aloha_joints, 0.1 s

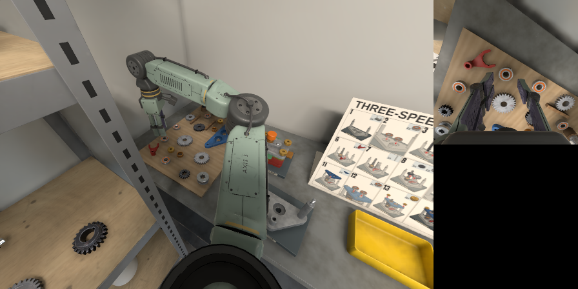R joints 14 103 -83 78 101 -99 -25, 750 260 80, 0 0 -100, 100 2 0, 45. Torso joints 618. Base. Head 3 44. Camera 238 4 491, 72 4 -69, 5 -100 0
[0.240, 1.795, -1.448, 1.358, 1.770, -1.736, -0.440, 0.37, 0.618, 0.000, 0.000, 0.000, 0.054, 0.766]

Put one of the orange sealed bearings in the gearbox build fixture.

[0.247, 1.777, -1.454, 1.376, 1.753, -1.718, -0.434, 0.37, 0.618, 0.000, 0.000, 0.000, 0.054, 0.766]
